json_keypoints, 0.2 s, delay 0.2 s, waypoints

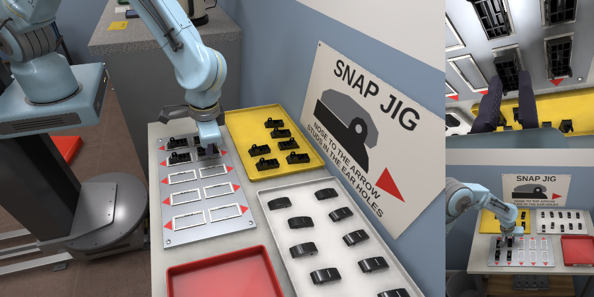R 491 -356 42, 0 0 -100, 0 100 0, 21. Camera 431 -810 442, 16 72 -68, 97 -23 -2
{"arm": {"points": [490.7, -356.0, 162.0, 490.7, -376.2, 41.9, 490.8, -335.3, 42.1]}}

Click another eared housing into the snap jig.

{"arm": {"points": [489.6, -354.7, 146.0, 489.7, -365.0, 26.0, 489.9, -344.9, 26.0]}}
